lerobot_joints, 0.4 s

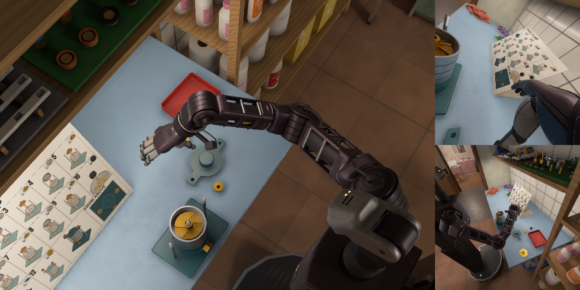R joints 52 27 -40 96 -119 81 169, 540 -51 147, 1 0 -100, 56 83 1, 81, tips 13 -23 95, 18 103 96, 3 103 97, -11 103 93, -24 100 76. Torso joints 685. Base. Camera 160 277 1305, 23 -33 -91, -81 -59 1
{"j1.pos": 51.5, "j2.pos": 27.1, "j3.pos": -40.1, "j4.pos": 95.6, "j5.pos": -118.7, "j6.pos": 80.9, "j7.pos": 169.5, "grip.pos": 100, "thumb_x.pos": 12.8, "thumb_y.pos": -23.4, "thumb_z.pos": 95.5, "index_x.pos": 17.9, "index_y.pos": 102.7, "index_z.pos": 96.3, "middle_x.pos": 3.4, "middle_y.pos": 103.0, "middle_z.pos": 97.1, "ring_x.pos": -10.6, "ring_y.pos": 103.0, "ring_z.pos": 93.5, "little_x.pos": -24.1, "little_y.pos": 99.8, "little_z.pos": 76.1, "t1.pos": 685.1, "forward.pos": 0.0, "left.pos": 0.0, "turn_left.pos": 0.0}

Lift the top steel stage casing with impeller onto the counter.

{"j1.pos": 60.4, "j2.pos": 29.8, "j3.pos": -50.2, "j4.pos": 100.1, "j5.pos": -102.5, "j6.pos": 79.7, "j7.pos": 163.5, "grip.pos": 100, "thumb_x.pos": 13.0, "thumb_y.pos": -23.7, "thumb_z.pos": 95.3, "index_x.pos": 17.9, "index_y.pos": 102.7, "index_z.pos": 96.3, "middle_x.pos": 3.4, "middle_y.pos": 103.2, "middle_z.pos": 97.1, "ring_x.pos": -10.6, "ring_y.pos": 102.8, "ring_z.pos": 93.6, "little_x.pos": -23.6, "little_y.pos": 100.1, "little_z.pos": 76.2, "t1.pos": 683.6, "forward.pos": 0.0, "left.pos": 0.0, "turn_left.pos": 0.0}
